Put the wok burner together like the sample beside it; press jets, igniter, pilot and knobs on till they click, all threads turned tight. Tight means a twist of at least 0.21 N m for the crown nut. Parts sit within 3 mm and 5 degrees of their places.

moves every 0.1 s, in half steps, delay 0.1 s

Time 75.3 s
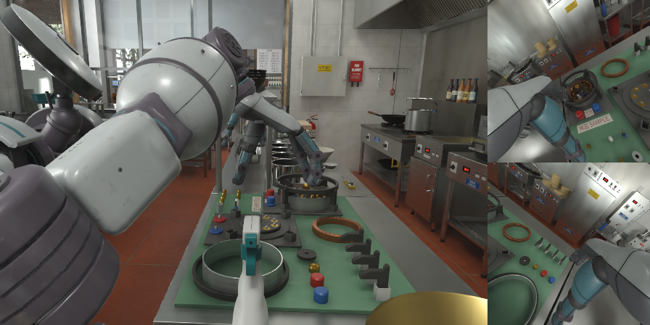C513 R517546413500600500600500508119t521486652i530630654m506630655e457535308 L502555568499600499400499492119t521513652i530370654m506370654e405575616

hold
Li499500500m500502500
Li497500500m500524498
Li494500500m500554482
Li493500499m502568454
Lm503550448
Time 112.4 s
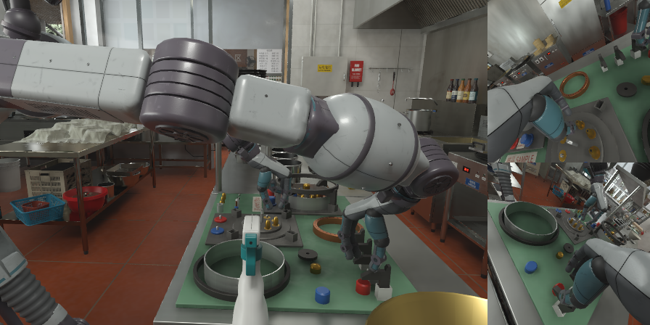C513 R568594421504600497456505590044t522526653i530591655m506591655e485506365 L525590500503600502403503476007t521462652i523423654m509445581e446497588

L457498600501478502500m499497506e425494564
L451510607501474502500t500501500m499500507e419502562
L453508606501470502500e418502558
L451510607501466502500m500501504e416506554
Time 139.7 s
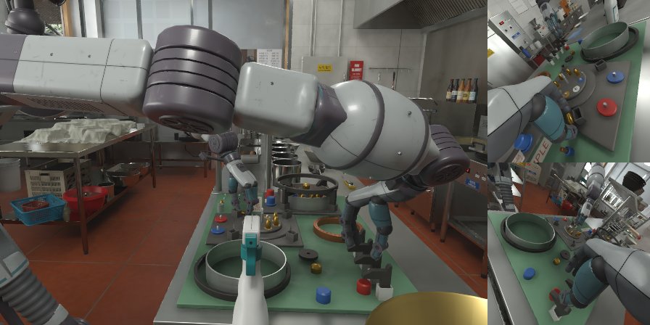C513 R568586420500600501454499589045t521525654i530591655m506591655e484501363 L501608529500600498427502568018t521469654i523416655m509445593e408497614

L500500500
Li499498500
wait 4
Lt500496500i500501501
Lt500494500i500503501
Lt500494500i500504500
L500500500t500494500i501507500
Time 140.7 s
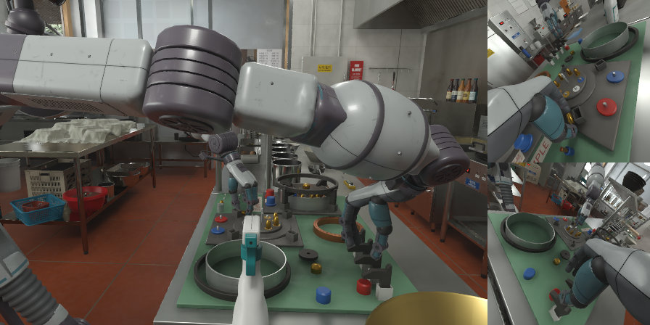C513 R568586420500600501454499589045t521525654i530591655m506591655e484501363 L501608529500600498427502568015t521466654i523416655m509445593e408497614

Lt501500500i501507500
Lt501498499i500502499
Lt501494498i500504498m500500499
Lm500501496
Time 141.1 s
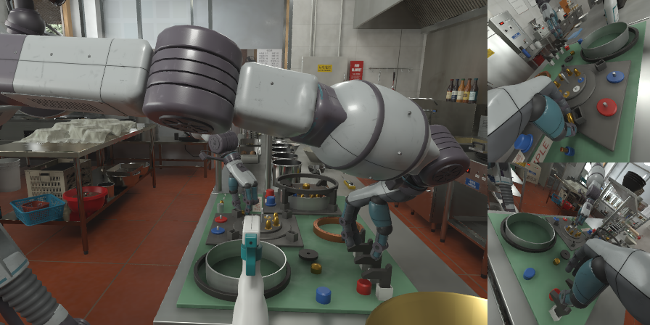C513 R568586420500600501454499589045t521525654i530591655m506591655e484501363 L501607529500600498427502568012t521465654i523421656m509445593e408497614

Lt501494499i500502500
Li500502500m500500496
Lm500500496
hold
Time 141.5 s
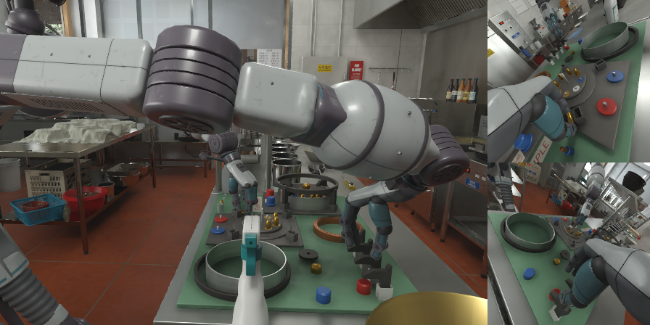C513 R568586421500600501454499589045t521525654i530591655m506591655e484501363 L501608529500600498427501568010t520464653i523421655m509446589e408497614

hold
hold
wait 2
L500496500
L500490500i501503499m500500499
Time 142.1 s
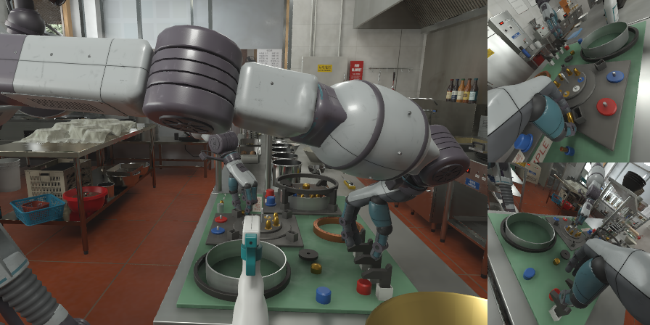C513 R568586420500600501454499589045t521525654i530591655m506591655e484501363 L501607529500600498427501568010t520464653i523421655m509446586e408497614

L500472500t501494499i500505499m500500498
L501454502500496500500
L501446517500482500500
L499452533500468500500
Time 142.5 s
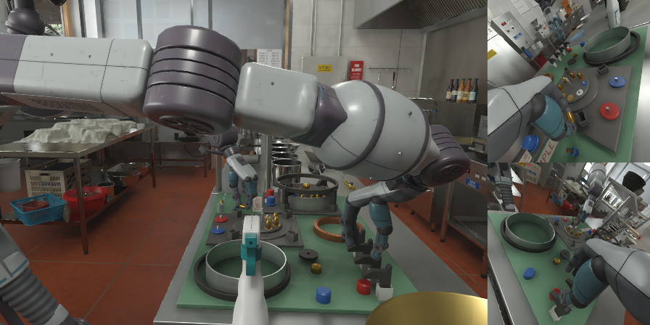C513 R568586420500600501454499589045t521525654i530591655m506591655e484501363 L501600529501600498425502566009t521463653i523421655m509446584e406496615

L497470549500454500500
L497484555500444500500
L498496557502440499500i501505499
L500500552502442499500t501494498i501506498e474512506
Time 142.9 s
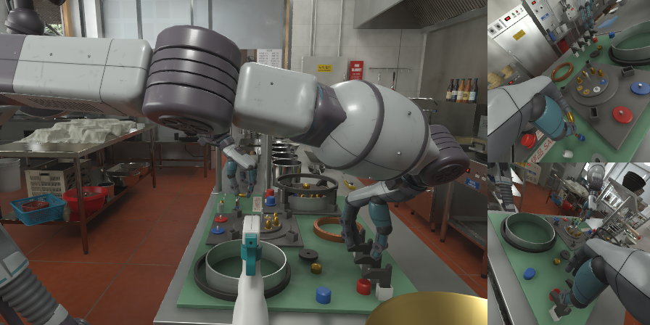C513 R568586421500600501454499589045t521525654i530591655m506591655e484502363 L500595540501600498407501536009t521463653i523421655m509446584e395497619

L500500548502442499500t501493498m500499498e484506504
L499500546502440499500t501492498i501507498m500499497e491506504
L498504546502440499500e500508500
L498508546502440499500m500499497e506508500
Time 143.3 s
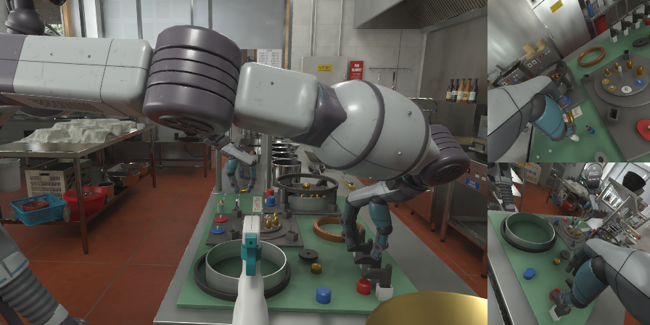C513 R568586420500600501454499589045t521525654i530591655m506591655e484501363 L500595550502600499400502494009t521462653i523421655m509445582e391499620

L500510548502442499500e517506495
L498520546503442501500
L499532544503440501500
L498544538501442502500
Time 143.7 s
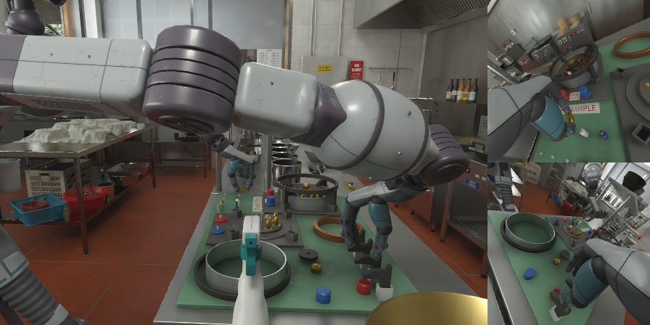C513 R568586420500600501454499589045t521525654i530591655m506591655e484502363 L500597560502600500412502452009t521462653i523421655m509444580e393501619

L498552527501454502500
L499552513503466501500e545516483
L498534505503482501500
L500512500503494501500
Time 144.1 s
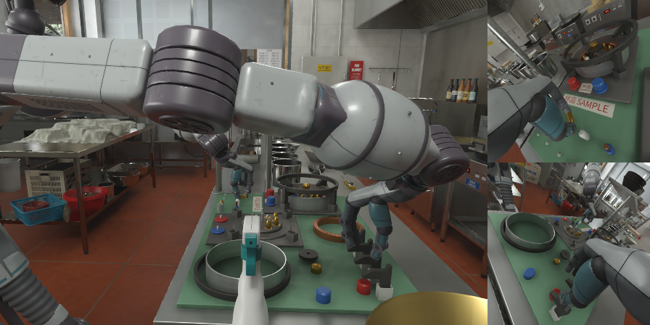C513 R568586420500600501454499589045t521525654i530591655m506591655e484501363 L500607565502600501431502427009t521462653i523421655m509444580e401505617

Lt501494499i501506499m500500499
L499500498t500496499i500504499m500501501
Lm500501503
L499506498m500501504
